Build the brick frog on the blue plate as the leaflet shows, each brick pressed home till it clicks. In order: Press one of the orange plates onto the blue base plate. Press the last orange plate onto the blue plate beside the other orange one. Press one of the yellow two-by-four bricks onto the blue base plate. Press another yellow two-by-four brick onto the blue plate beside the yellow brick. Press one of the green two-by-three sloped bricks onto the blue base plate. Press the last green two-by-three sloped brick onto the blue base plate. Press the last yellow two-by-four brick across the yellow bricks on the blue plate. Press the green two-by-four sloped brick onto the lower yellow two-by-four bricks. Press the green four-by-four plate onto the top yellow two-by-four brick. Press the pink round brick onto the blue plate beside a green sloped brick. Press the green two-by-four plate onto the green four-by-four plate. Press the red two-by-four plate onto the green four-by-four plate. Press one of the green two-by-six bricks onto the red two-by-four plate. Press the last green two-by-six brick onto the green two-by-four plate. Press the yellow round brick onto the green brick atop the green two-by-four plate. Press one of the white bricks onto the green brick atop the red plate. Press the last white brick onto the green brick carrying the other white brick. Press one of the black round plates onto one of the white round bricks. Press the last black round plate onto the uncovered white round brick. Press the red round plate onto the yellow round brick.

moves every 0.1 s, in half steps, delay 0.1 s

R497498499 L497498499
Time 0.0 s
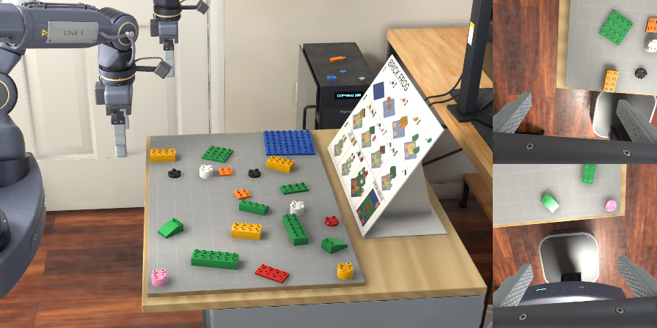C529 R442690608500600500509500400110e389611554 L454703737500600500509500400110e385621709

B504499496
B515496486
B530491473
B544486460
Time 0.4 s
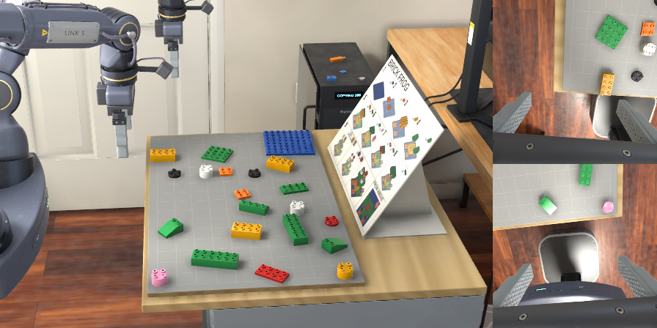C529 R445689605500600500506500400110e390611553 L460703734500600500507500400110e388621708

B553483451
B557482447
B556482449
B550484454
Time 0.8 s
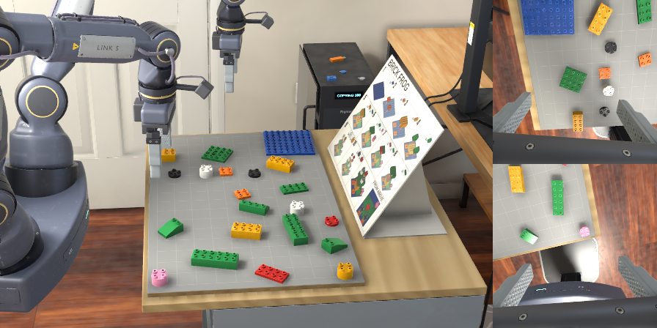C529 R466690586500600500492500400110e402611543 L499703711500600500493500400110e421621697

B540487462
R494498500 B527492475
B513496488
hold
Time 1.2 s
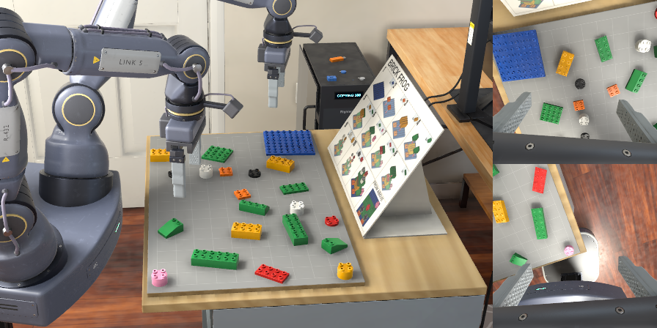C529 R477690571500600500483500401110e411611533 L522703693500600500483500401110e446621684

hold
hold
hold
hold
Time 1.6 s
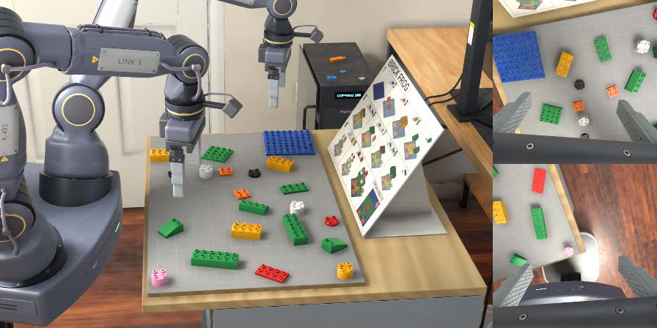C529 R477690571500600500483500401110e411611533 L522703693500600500483500401110e447621683

hold
hold
R505498482 L490514488500492500460
R512494463 L482532476500486500460
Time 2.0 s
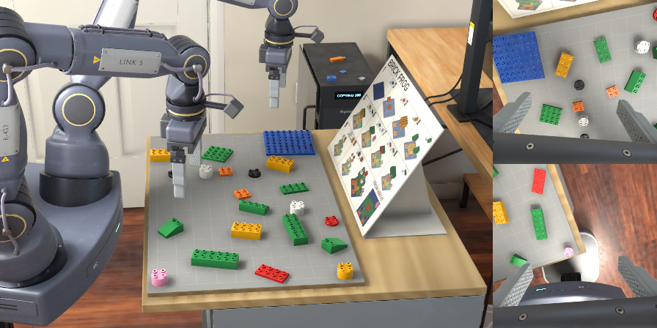C529 R477690571500600500483500401110e412611533 L522703693500600500484500401110e447621683

R521492439 L469552461502478499460
R527490425 L462564451502474499500
R529492418 L457576442500472500460
R526494423 L454584439500472500460
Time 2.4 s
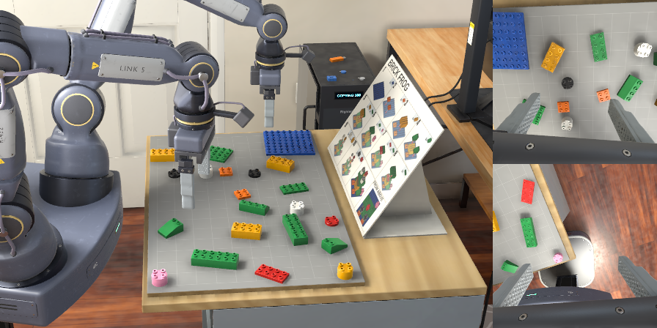C529 R482688558500600500483500401110e411611531 L516715684500600501500501400080e446620682

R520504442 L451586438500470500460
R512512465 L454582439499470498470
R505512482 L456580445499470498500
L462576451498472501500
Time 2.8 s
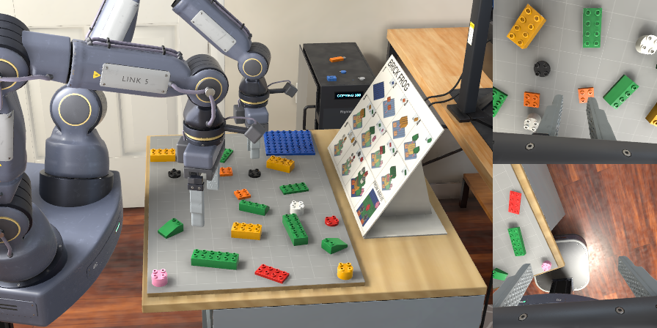C529 R486689548499600500483500401110e412612529 L506733672500600501522501402029e449620679

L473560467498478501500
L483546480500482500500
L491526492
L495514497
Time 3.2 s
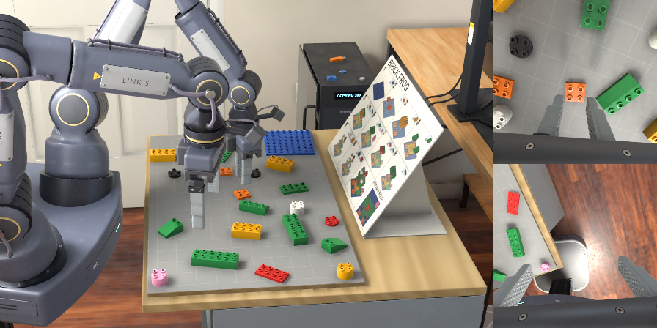C529 R486690547500600500483500401110e412612529 L501745666500600501536501407029e456623676

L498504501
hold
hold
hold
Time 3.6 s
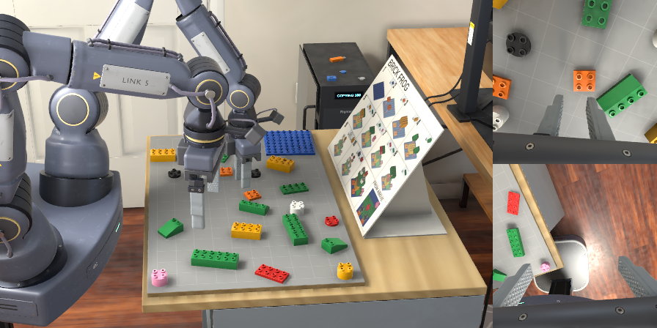C529 R486690547500600500483500401110e412612529 L501747666500600500536501407029e457624675

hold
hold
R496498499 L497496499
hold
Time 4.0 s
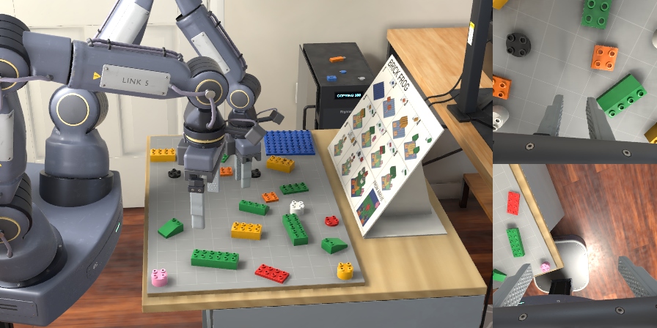C529 R486690547500600500483500401110e412612529 L501747666500600500536500407029e457624675

hold
hold
R498498501 L513494496
L533488492499502498500
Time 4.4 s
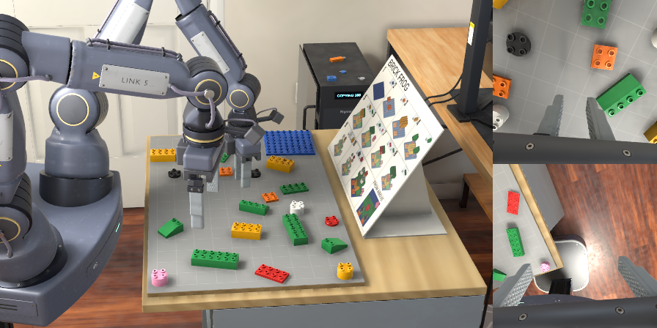C529 R486690547500600500483500401110e412612529 L501746665500600500536501407029e457624675

L557490487500506500500
L569496485500506500500
L561504487500506500500
L543510491
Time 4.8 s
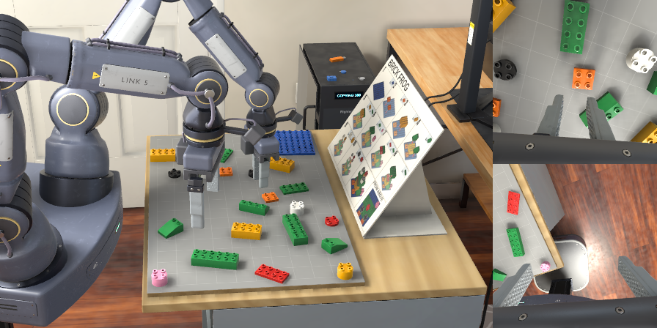C529 R486690547500600500483500401110e412612529 L514745663500600500533500406029e462627674

L520510496
L508506498
L500502500
hold
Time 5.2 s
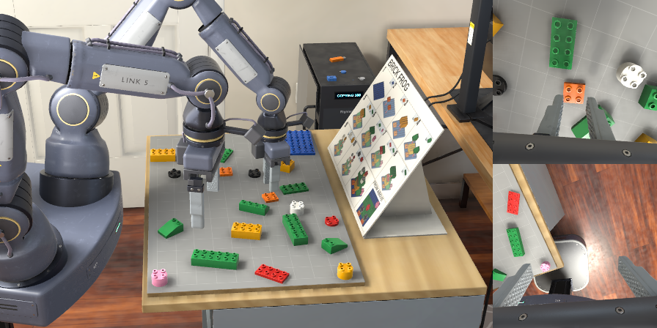C529 R486690547500600500483500401110e412612529 L518747662500600500532500405029e466630673

hold
hold
L496510501
L496522501
L496526501
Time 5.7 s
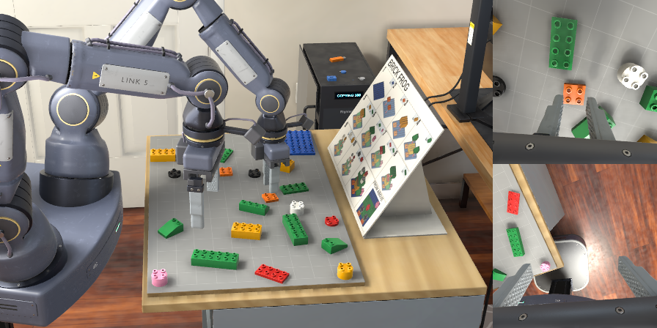C529 R486689547500600500483500401110e412612529 L518748662500600500532500405029e467630673

L496524501
L496518501
L498514501500500500471
L500508500
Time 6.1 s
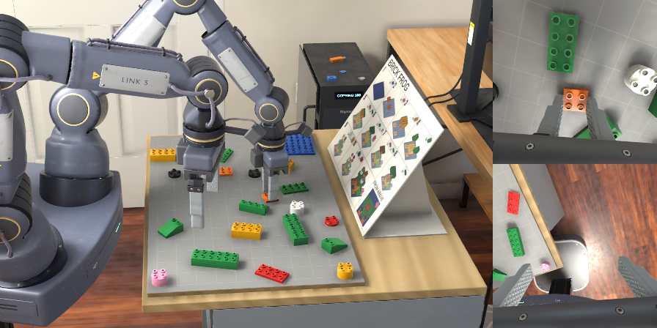C529 R486690547500600500483500401110e412612529 L517753662500600500532500405029e470633672

hold
hold
L498498501
L498478501
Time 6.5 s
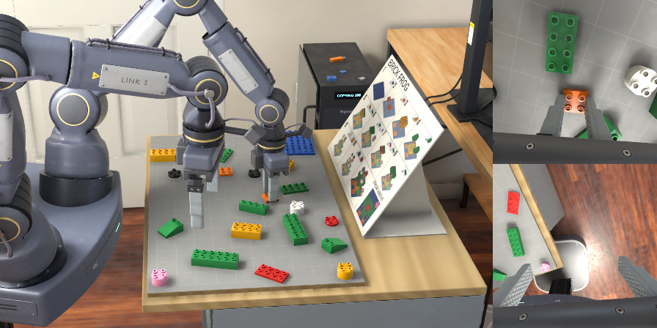C529 R486690547500600500483500401110e412612529 L518754662500600500532500405025e470633672

L498456507
L500444534499504498500
L500452567500508500500
L503472597498512501500
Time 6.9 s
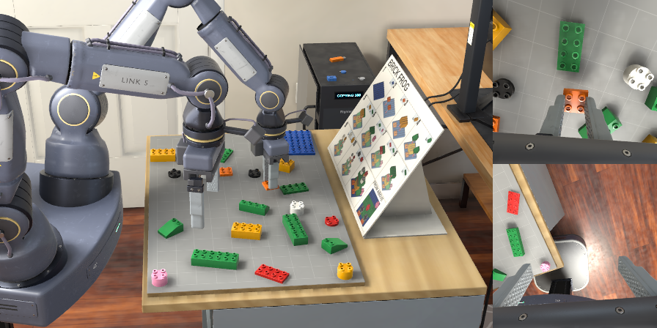C529 R486690547500600500483500401110e412612529 L518745667501600500530500405025e466630674

L504492614500514500500
L504502622500514500500
L503504623500514500500
L503504623500514500500
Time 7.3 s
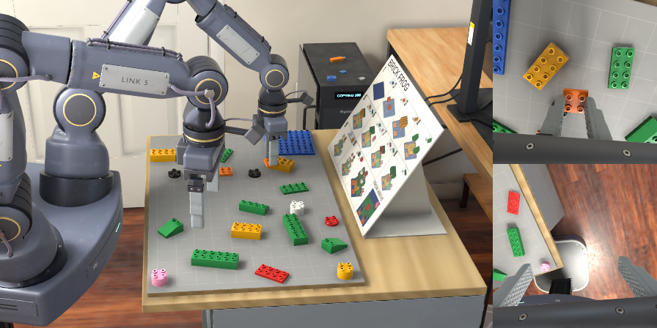C529 R486690548500600500483500401110e412612529 L519744690500600499521499402025e462631684

L504504620502516499500
L505504616502516499500
L503508604502514499500
L501516577500512500500
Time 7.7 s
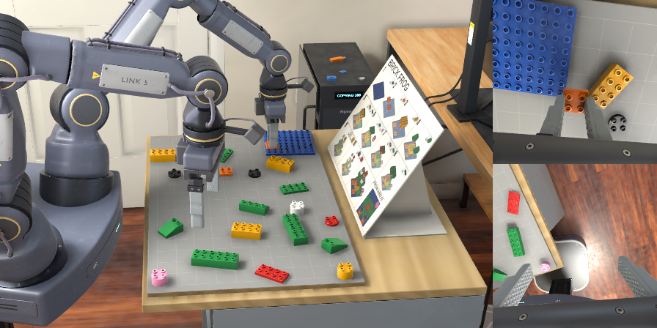C529 R486689548500600500483500401110e412612529 L520745715500600500510500401025e461637694

L501522544500510500500
L500518521
L498510507
hold
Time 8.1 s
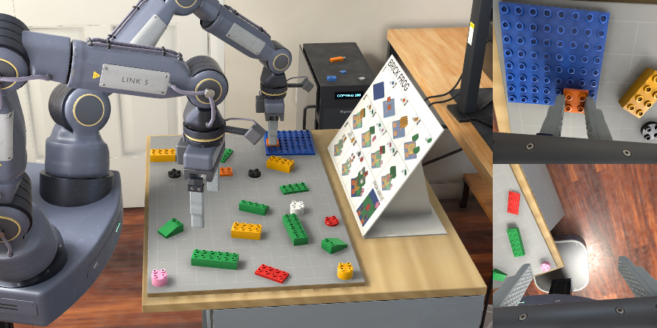C529 R486689548500600500483500401110e412612529 L520749724500600499505499400025e463643699

hold
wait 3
L499498496
hold
hold
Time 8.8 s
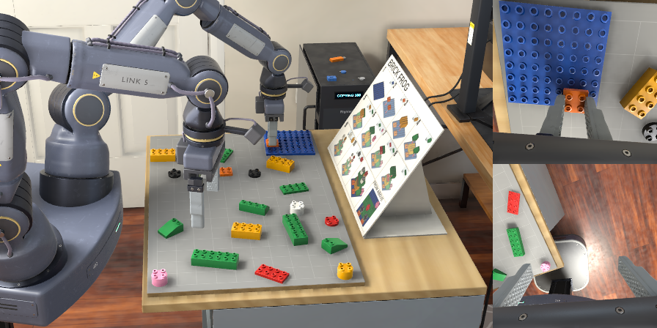C529 R486689548500600500483500401110e412612529 L520749724500600500505500400025e463643699

hold
L496500499
L493504498
L496506499
L497508499
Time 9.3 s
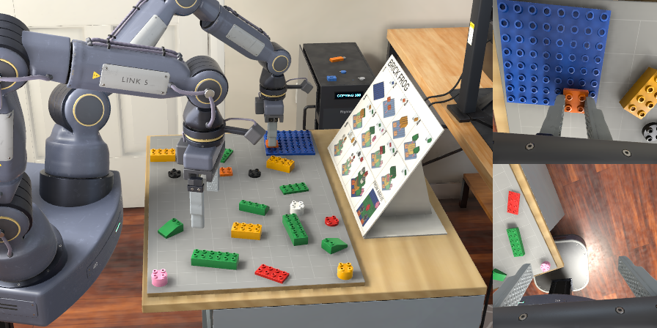C529 R486689548500600500483500401110e412612529 L520750723500600500505500400025e463643700

L497514499
L497518499e503512510
L497516499
hold
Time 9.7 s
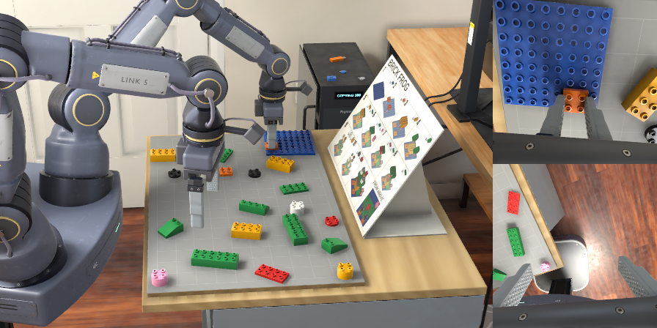C529 R486689547500600500483500401110e412612529 L520752723500600500505500400025e463644700

hold
L497504499500500500510
L497500499500500500509
L497498499
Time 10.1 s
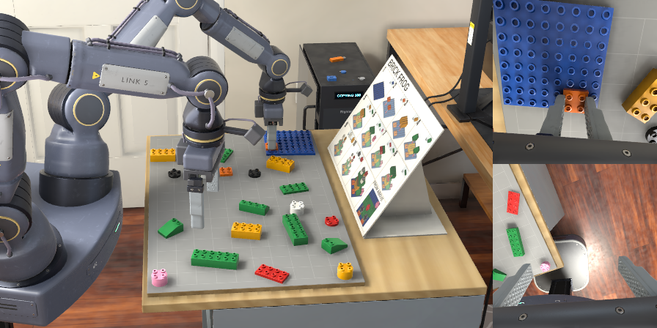C529 R486690548500600500483500401110e412612529 L520752723500600500505500400025e463644701

hold
hold
L497494499
L495474497
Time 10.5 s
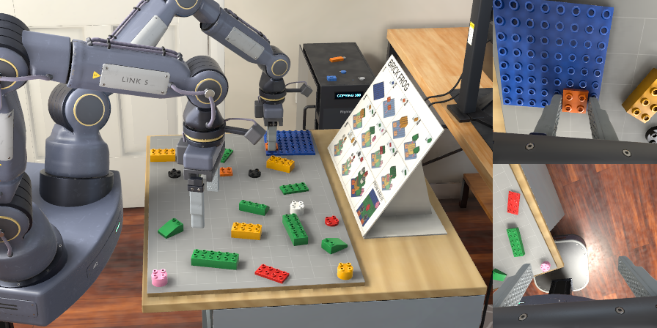C529 R486689548500600500483500401110e412612529 L520752723500600500505500400034e463644701

L488456489499500498495
L465452463499498498500
L437462434500496500500
L418476412501494502500
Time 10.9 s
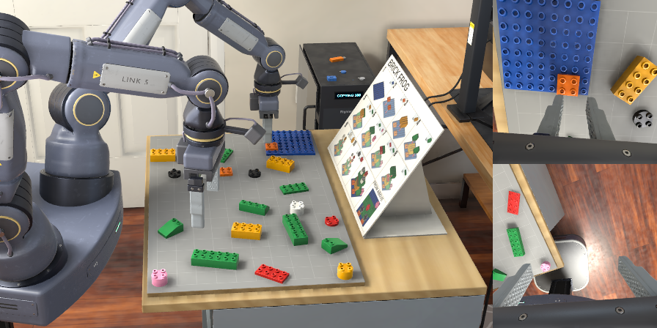C529 R486689548500600500483500401110e412612529 L515745719501600500506500400029e459638699

L410490405500494500500
L411498408500492500500
L418502417500492500500
L441510437
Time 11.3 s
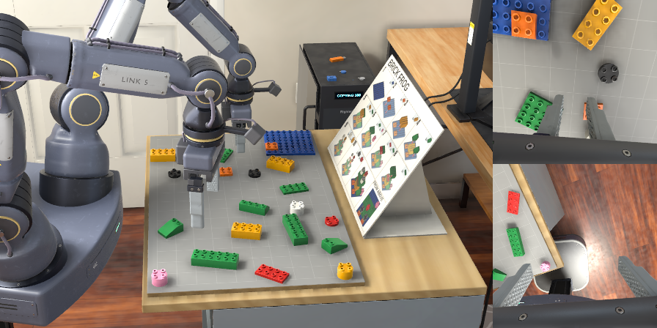C529 R486689548500600500483500401110e412612529 L497743700501600500511500401029e448625691

L462520457498496501500
L481518481
L491512492
hold
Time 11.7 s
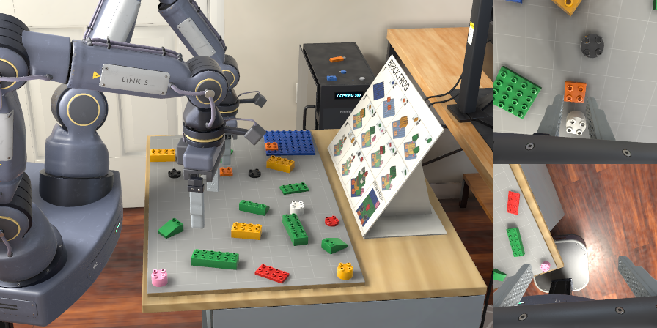C529 R486690548500600500483500401110e412612529 L491746692501600500513500401029e446623688

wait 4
L498500501
hold
hold
L500498500
hold
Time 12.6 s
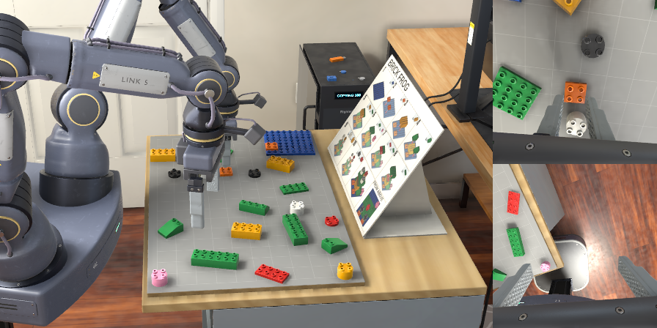C529 R486689548500600500483500401110e412612529 L490747693500600500513500401029e447623688

L499500498
L497510499
L497522499503500501500
L498526501
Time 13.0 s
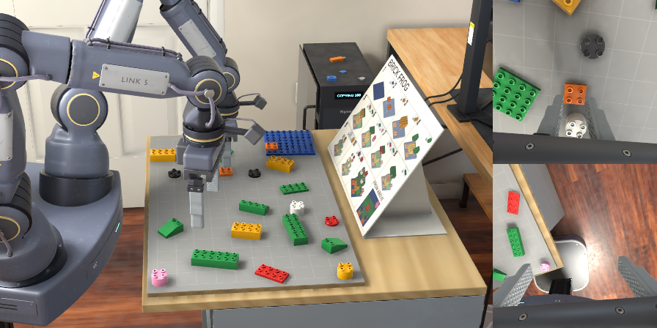C529 R486689548500600500483500401110e412612529 L491748693500600500513500401029e447624689

L500522500
L498518501
L497514499
hold
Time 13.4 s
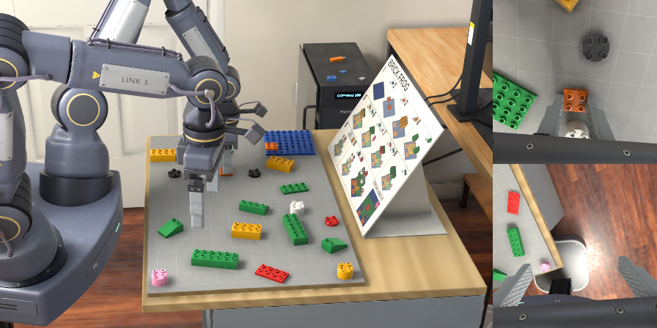C529 R486689548500600500483500401110e412612529 L491753693500600501513501401029e452626689

L499502498
L500500500500500500471
hold
hold
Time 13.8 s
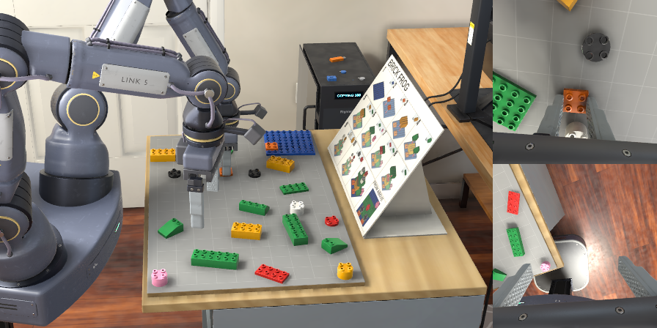C529 R486690548500600500483500401110e412612529 L491754693500600501513501401029e452627689

hold
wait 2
L498498501
L498478501
L501456504
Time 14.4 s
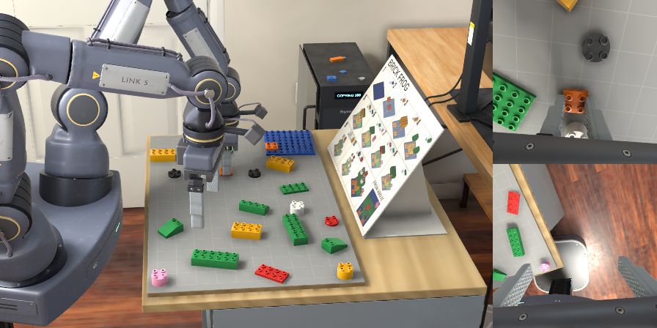C529 R486690548500600500483500401110e412612529 L491753693500600501513501401025e452627689

L513444523
L528448550
L542470573498504501500
L552488586
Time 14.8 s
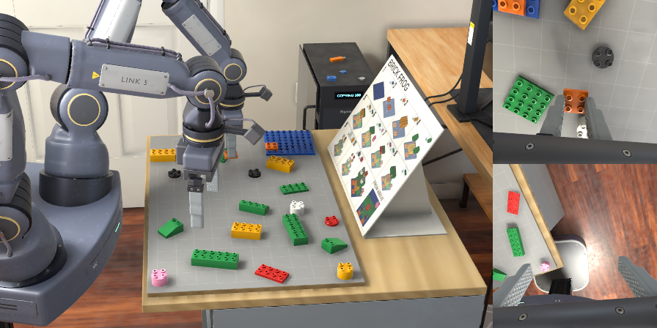C529 R486689547500600500483500401110e412612529 L495743700500600501513501401025e447623689

L554500592500504500500
L556500594501504497500
L554502594501506497500
L554502592
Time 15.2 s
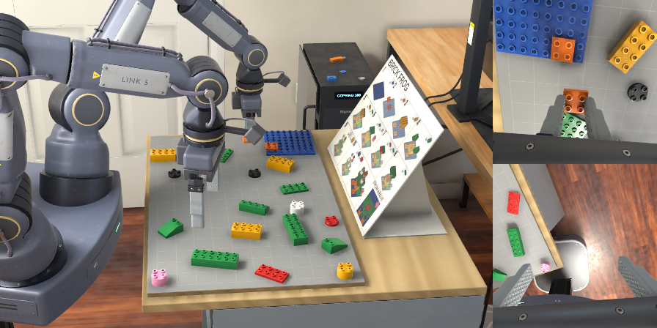C529 R486689548500600500483500401110e412612529 L507743719500600500510500400025e452631696

L552502586502504499500
L547506578502504499500
L532514557502504499500
L520520536
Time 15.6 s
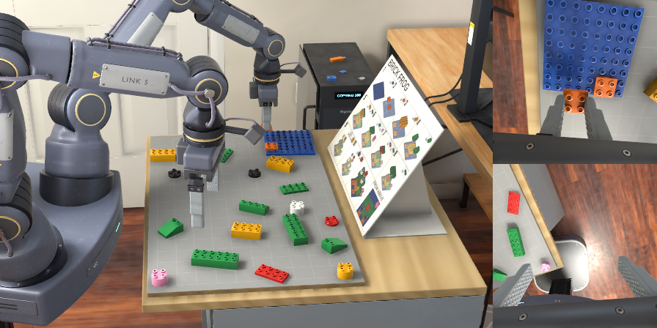C529 R486689548500600500483500401110e412612529 L517744736500600500506500400025e459642702

L509516516
L503508503
L497502499
L497498499500502500500
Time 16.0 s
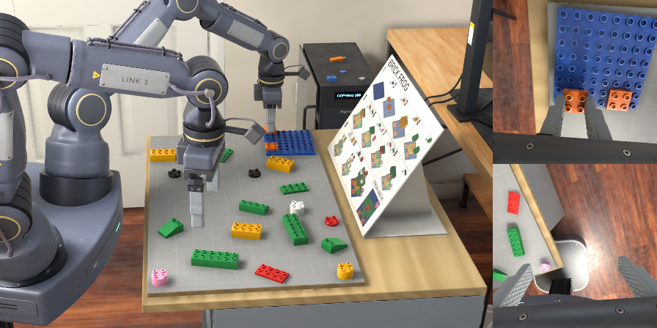C529 R486689548500600500483500401110e412612529 L519748739500600501506501400025e462647705

hold
hold
L497510499
L497518499
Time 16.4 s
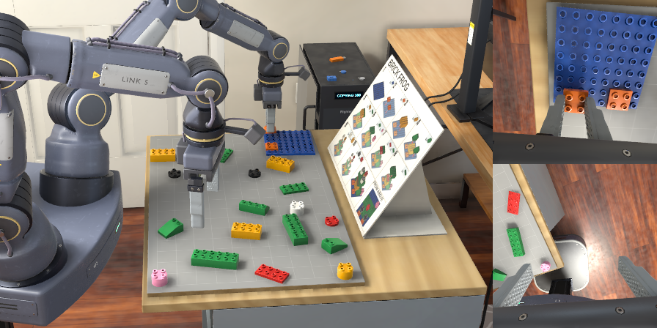C529 R486689548500600500483500401110e412612529 L519748739500600500505501400025e462648705

L497518499
L497510499
L497512499
L497516499
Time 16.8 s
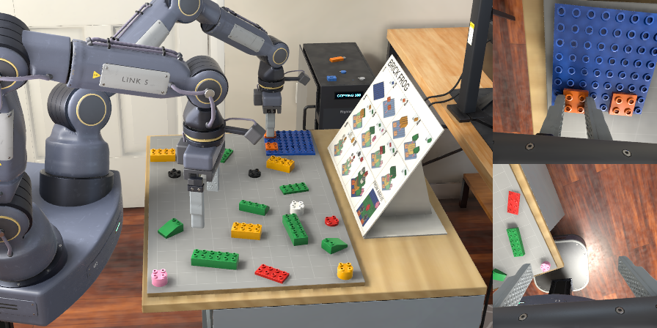C529 R486689548500600500483500401110e412612529 L519751739500600501505501400025e463649705

L497518499500502500500
hold
hold
L497506499500500500510e496506508
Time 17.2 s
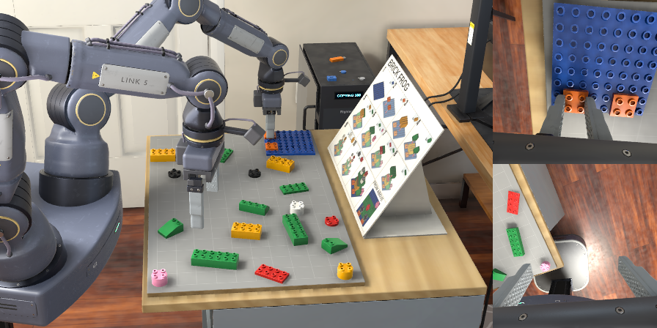C529 R486690547500600500483500401110e412612529 L519752739500600501505501400025e463650705

L497500499500500500509e494502506
Le497502503
hold
hold
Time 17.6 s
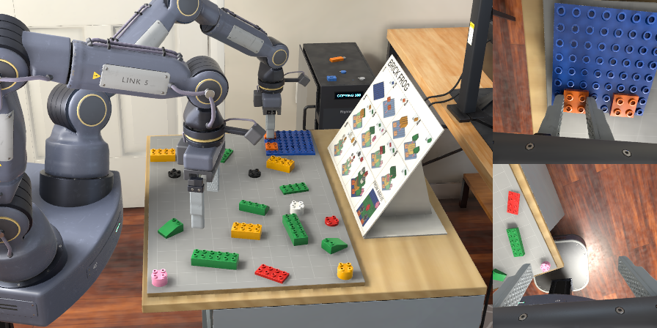C529 R486690548500600500483500401110e412612529 L519752740500600501505501400033e462650706

L499496496
L498478494
L500458485499502498495
L506452452499510498500
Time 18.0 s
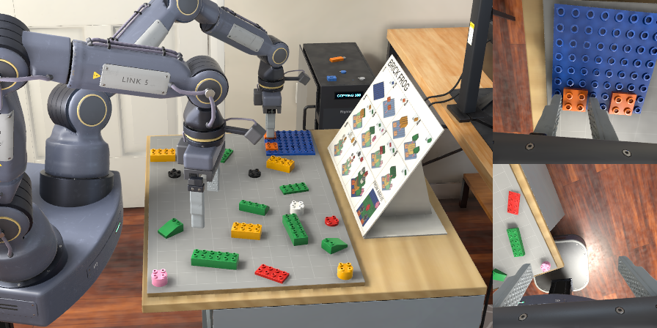C529 R486689548500600500483500401110e412612529 L519750739500600501505501400029e462649706

L511460415498522501500
L516476388500532500500
L517488380500538500500
L518496381500542500500
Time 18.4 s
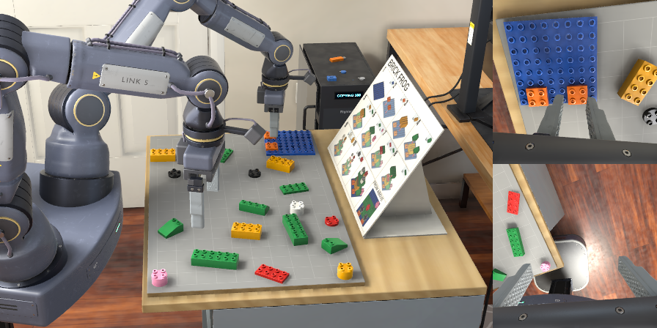C529 R486689548500600500483500401110e412612529 L522743721501600500487500401029e460641700

L515502395500542500500
L510512417500536500500
L506520446500528500500
L501518475
